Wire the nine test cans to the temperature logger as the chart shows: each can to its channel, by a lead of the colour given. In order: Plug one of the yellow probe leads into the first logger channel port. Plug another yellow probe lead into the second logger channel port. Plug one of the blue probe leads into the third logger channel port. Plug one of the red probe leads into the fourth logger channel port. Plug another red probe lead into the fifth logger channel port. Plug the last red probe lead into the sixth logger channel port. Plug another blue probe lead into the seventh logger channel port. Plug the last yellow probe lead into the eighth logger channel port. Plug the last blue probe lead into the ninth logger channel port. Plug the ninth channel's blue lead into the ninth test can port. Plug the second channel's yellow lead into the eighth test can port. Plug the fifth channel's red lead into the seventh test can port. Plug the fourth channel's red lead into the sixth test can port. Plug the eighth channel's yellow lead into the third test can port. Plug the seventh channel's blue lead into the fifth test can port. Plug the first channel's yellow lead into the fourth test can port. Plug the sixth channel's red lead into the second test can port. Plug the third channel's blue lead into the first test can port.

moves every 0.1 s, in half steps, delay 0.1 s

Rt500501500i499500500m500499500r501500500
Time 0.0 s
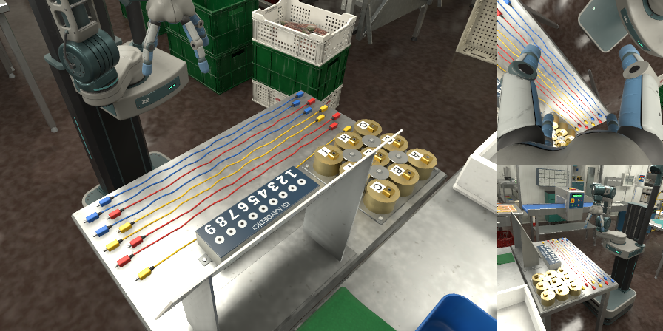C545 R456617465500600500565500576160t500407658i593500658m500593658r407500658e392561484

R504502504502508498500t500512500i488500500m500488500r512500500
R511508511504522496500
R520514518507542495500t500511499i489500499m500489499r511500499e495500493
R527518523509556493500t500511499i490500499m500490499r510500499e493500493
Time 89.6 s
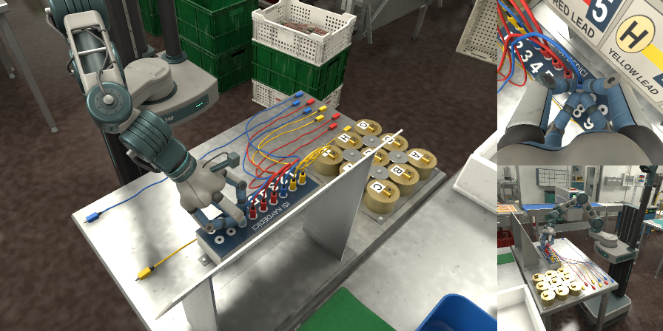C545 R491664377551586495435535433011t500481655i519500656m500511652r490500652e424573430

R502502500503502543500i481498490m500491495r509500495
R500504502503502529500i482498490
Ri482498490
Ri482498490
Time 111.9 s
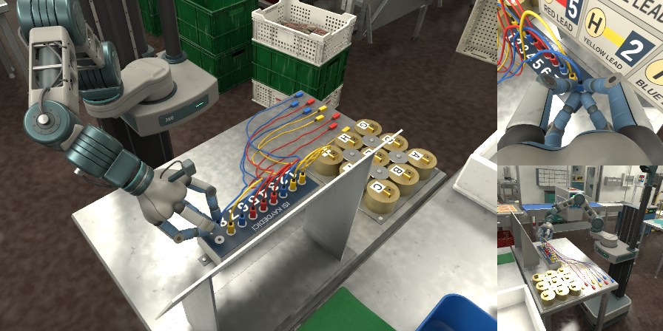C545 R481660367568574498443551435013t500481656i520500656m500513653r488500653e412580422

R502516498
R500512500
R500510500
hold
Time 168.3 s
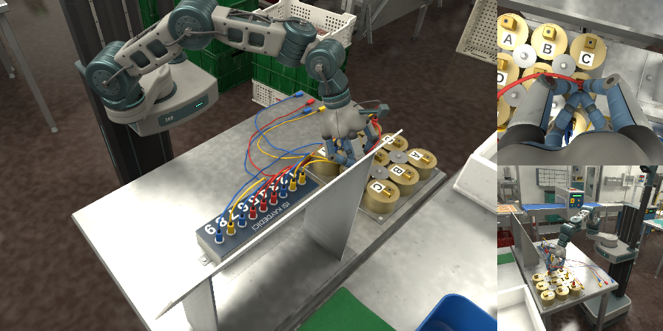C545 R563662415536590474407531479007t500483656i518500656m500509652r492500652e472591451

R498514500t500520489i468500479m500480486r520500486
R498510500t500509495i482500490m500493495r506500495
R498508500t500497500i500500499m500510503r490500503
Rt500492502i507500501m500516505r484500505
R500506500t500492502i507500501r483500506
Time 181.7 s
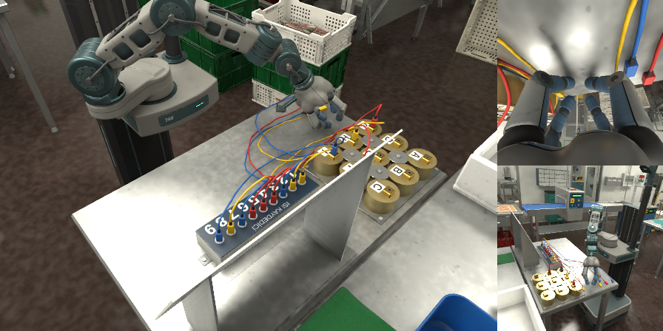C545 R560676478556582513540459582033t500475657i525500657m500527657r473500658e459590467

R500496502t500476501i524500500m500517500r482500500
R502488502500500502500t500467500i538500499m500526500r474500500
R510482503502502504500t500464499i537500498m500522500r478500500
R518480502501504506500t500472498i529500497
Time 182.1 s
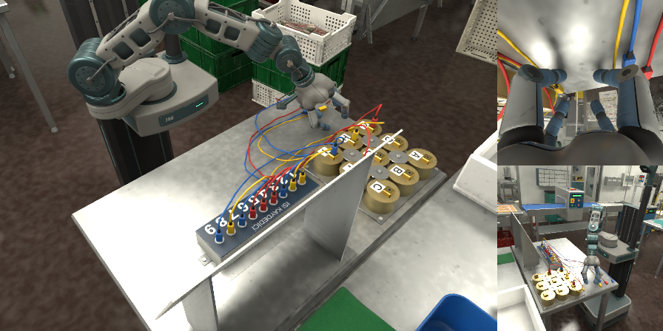C545 R560672479556582513541459582085t500445657i555500657m500549658r451500658e459589467

R526482505501508510500t500482498i516500498
R529482507501510510500t500496500i495500502
R533484510503510512500t500511502i487500503
R533486510502512514500t500515502i486500502
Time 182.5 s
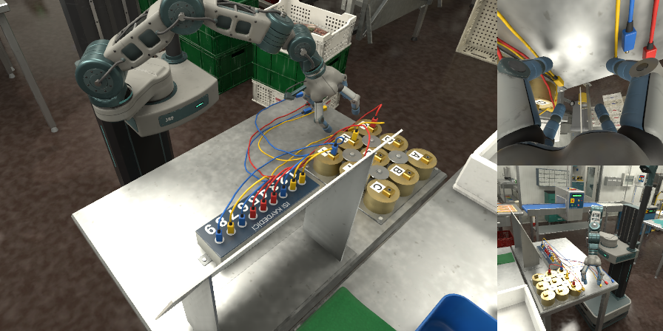C545 R566669480550586510549462578102t500433656i563500657m500554658r446500658e466590467

R535488508500512514500t500512501
R535492510501512512500
R535494508500514514500t500503500
R537496508500514514500
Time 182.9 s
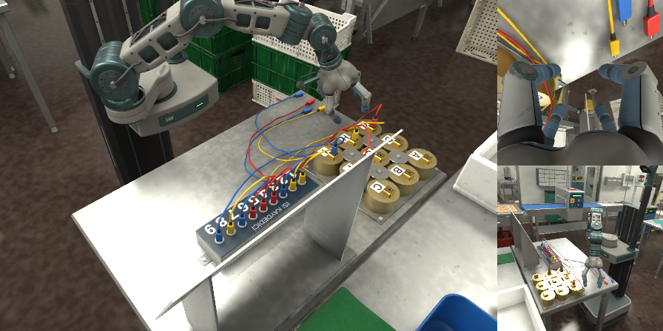C545 R573667481541591507560467573090t500445657i555500657m500554658r446500658e476593468

R537498508500514514500
R535500508499514512500
R536500506499514512500
R538502506499512512500
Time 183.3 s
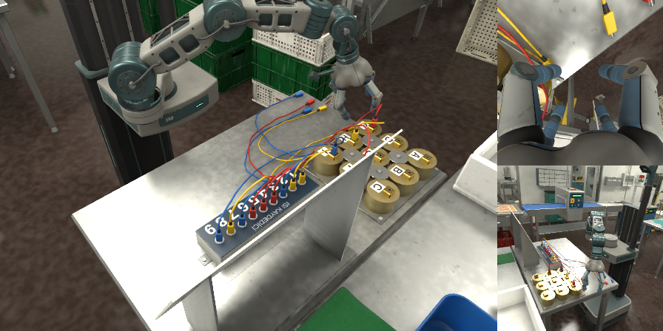C545 R581667483533595503570474566090t500446657i555500657m500554658r446500658e489596471

R538504506499512512500
R536508506499512510500
R534510504499510508500
R532512502499508506500
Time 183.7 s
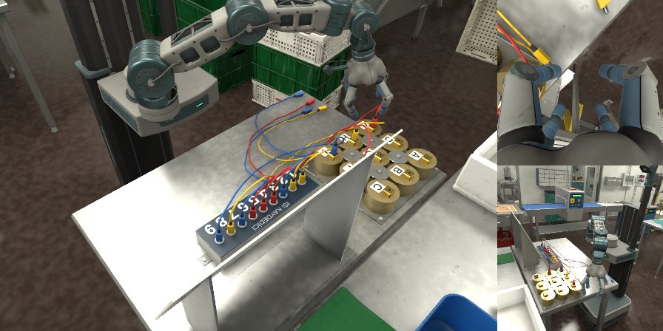C545 R588668484525597500578480560090t500446657i555500657m500554658r446500658e501600474

R524514499
R516514498
hold
R502502500
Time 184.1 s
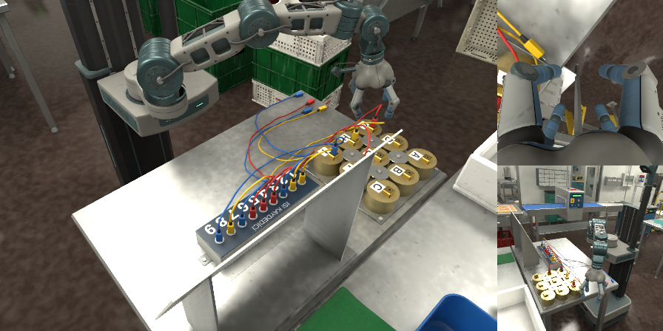C545 R592671484524597500579481558090t500446657i555500657m500554658r446500658e505603475

Re500506500
hold
hold
R498506496
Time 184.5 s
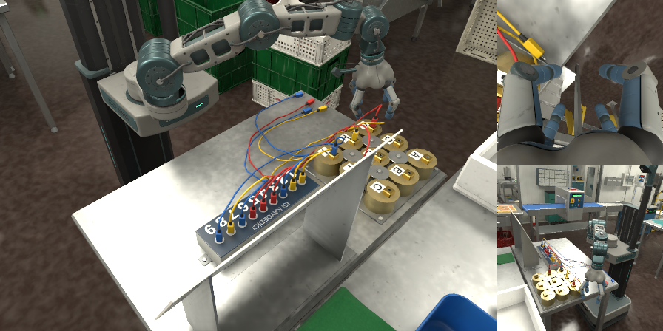C545 R592671484524597500579481559090t500446657i555500657m500554658r446500658e505603475

R497512492
R495516489
R495514491
R493508493500498500500
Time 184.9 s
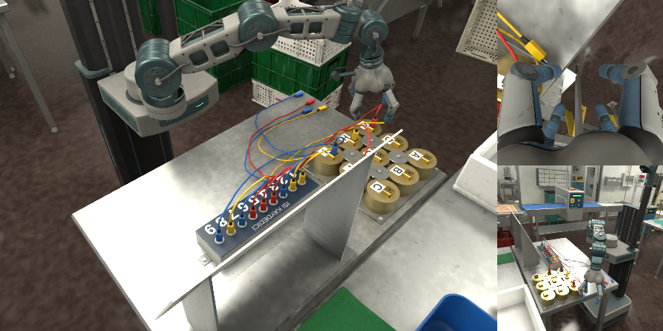C545 R591674482524597500579481559090t500446657i555500657m500554658r446500658e504604474

R491504493500496500500
R485502494500492500500
R478504495500486500500
R474502497500482500500
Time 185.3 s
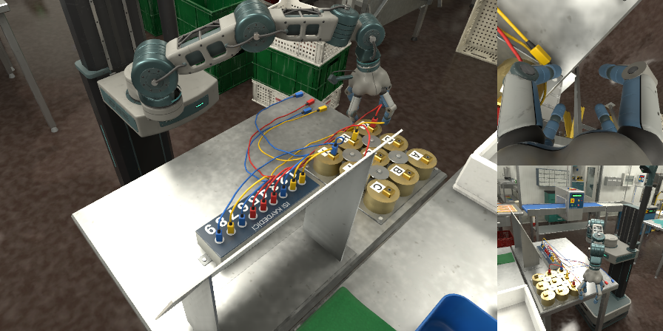C545 R588675481524597501575481563089t500446657i555500657m500554658r446500658e501603472

R470502497500478500500
R464502498500472500500
R460500497500468500500
R456498497500468500500
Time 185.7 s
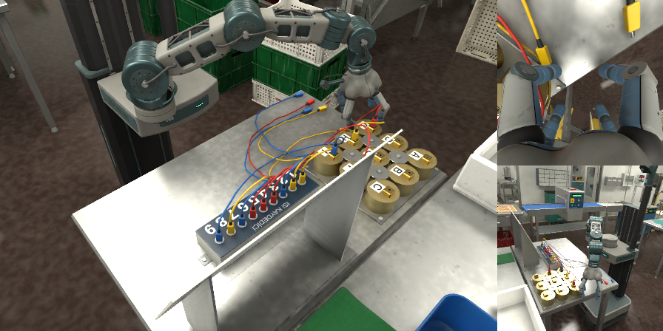C545 R581675480524597505561481577089t500446657i555500657m500554658r446500658e495600469

R454500495502468500500e462492477
R454500495502468502500e464498478
R457500493500470502500e468494484
R461500493500474502500
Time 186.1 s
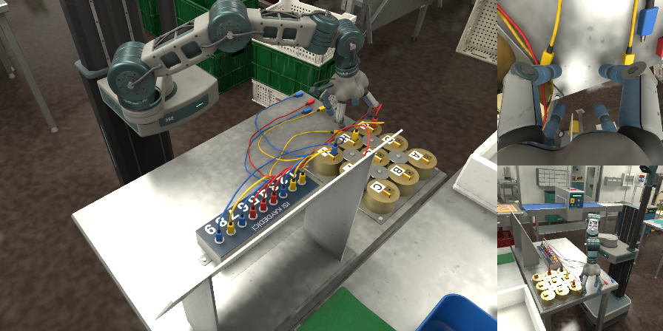C545 R571675479522597510542481589089t500446657i555500657m500554658r446500658e487599465

R464500494502478500500
R474500495502482500500
R482500496500488502500
R492500499500494502500
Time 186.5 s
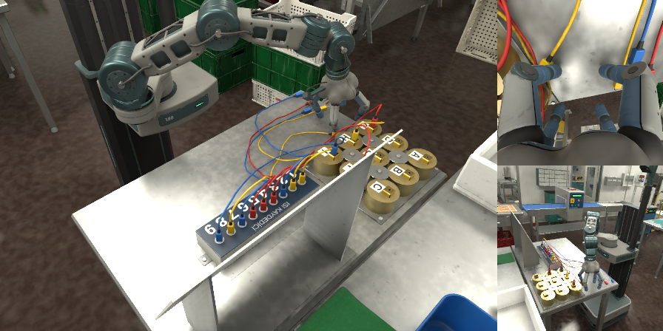C545 R565675479520597513530481594089t500446657i555500657m500554658r446500658e483597463

hold
hold
hold
hold
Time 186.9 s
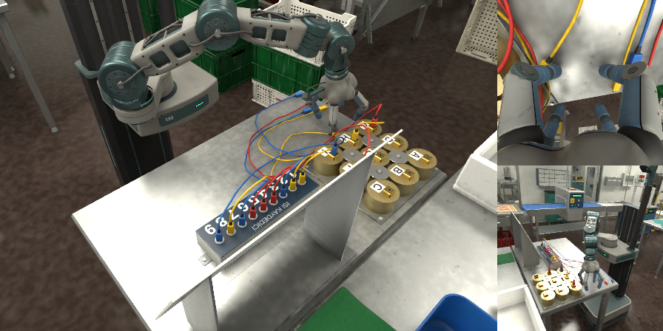C545 R565675479519597514529481594089t500446657i555500657m500554658r446500658e483597463

R500496502t500506500i494500500m500494500r506500500
R499492506t500512500i488500500m500488500r512500500
R496484504t500512500i488500500m500488500r512500500
R494478499t500512500i488500500m500488500r513500500
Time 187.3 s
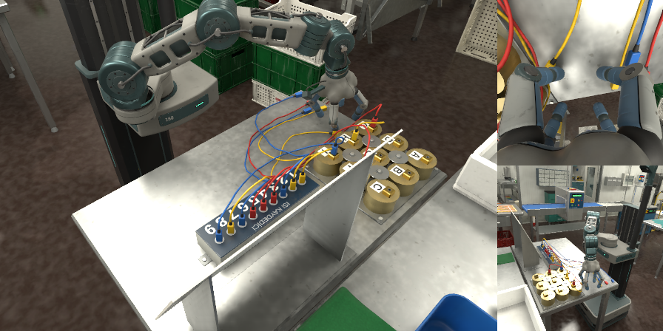C545 R565673479519597514529481594070t500456657i546500657m500545658r455500658e482596463

R494474497t500511500i488500500m500487500r513500500
R498476498500502498500t500511500i488500500m500487500r513500500
R498476496501504492500t500511500i488500500m500487500r513500500
R495478491501508490500t500504500i490500500m500494499r506500499
